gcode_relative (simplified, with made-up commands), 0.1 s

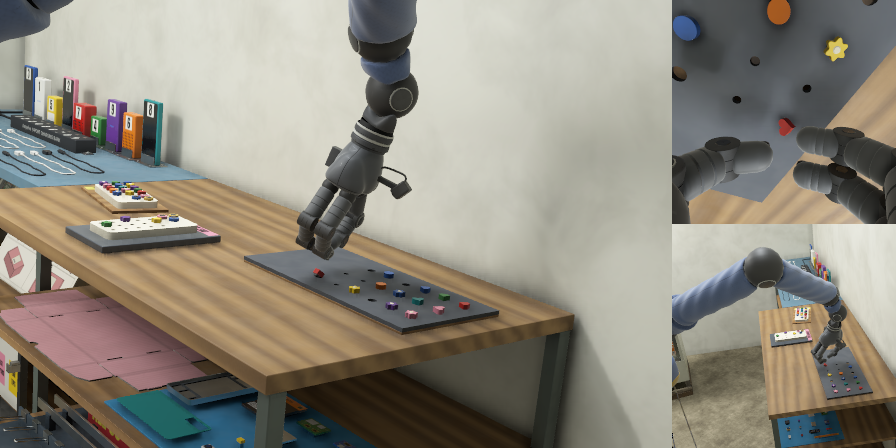R 443 -786 51, 13 28 -95, -81 59 6, 16, tips 0 -20 158, 15 19 160, -15 18 160. Base. Camera -1001 -502 429, 95 -20 -22, -18 -98 9

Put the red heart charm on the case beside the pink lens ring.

G91 G1 X0.2 Y0.0 Z-0.7 A0.7 B-0.4 C3.6 S16.6
